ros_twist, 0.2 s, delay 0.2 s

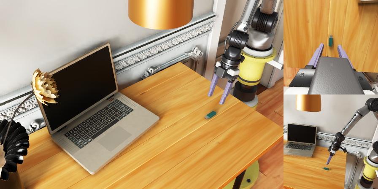R 387 100 859, 25 0 -97, 0 -100 0, 48. Camera 1162 622 1628, -47 -60 -65, -79 62 0

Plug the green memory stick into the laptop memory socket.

twist: {linear: {x: -0.002, y: -0.001, z: -0.034}, angular: {x: 0.00, y: 0.00, z: 0.00}}
gripper: {position: 0.048}
